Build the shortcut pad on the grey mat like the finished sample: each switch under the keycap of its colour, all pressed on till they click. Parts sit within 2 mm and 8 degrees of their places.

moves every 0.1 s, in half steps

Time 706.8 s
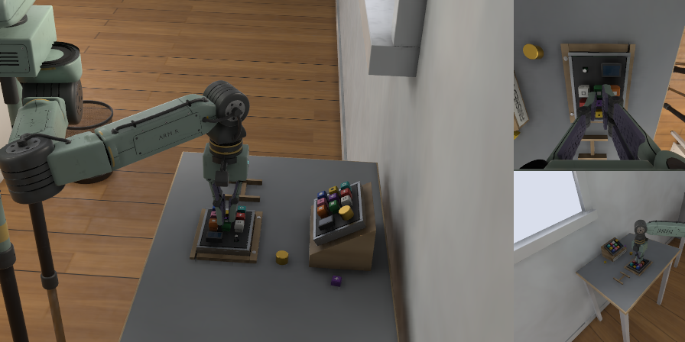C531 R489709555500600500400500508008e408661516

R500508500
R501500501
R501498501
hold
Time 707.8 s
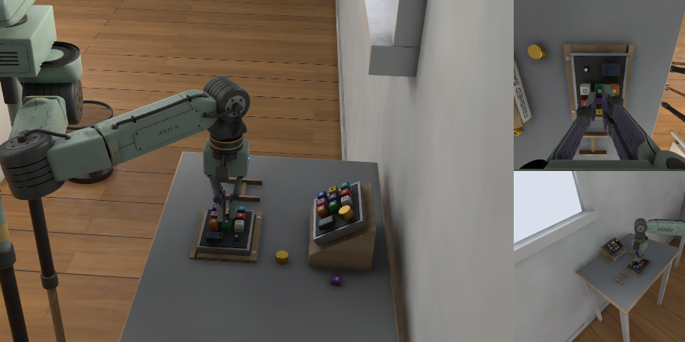C531 R489706555500600500400500508008e408659517

R527486459500504500519
R548494441500506500500
R565496427500508500500e542496509
R580500424499510501500e555494513
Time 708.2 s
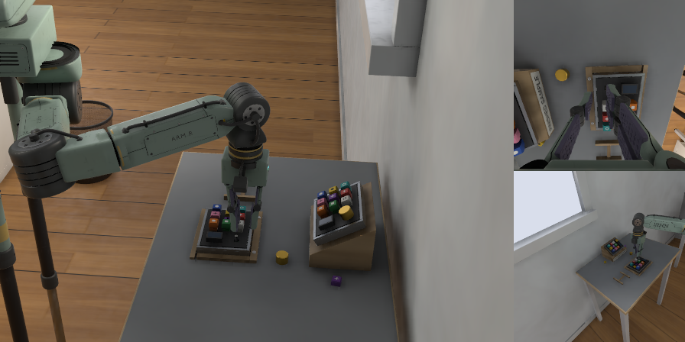C531 R500704542499600501401499513027e413659517

R585502427499510499500e561494516
R588508433499510499500e568500520
R591508435499510499500e573502526
R595512440499510499500e580504533
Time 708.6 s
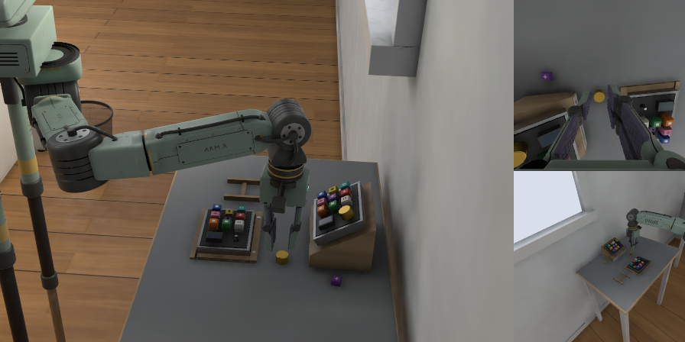C531 R518705528499600501402499520027e427658522

R598514443497510497500e587506540
R594518452496510499500e590506549
R591522461496510499500e593508557
R572520479497508497500e575510550
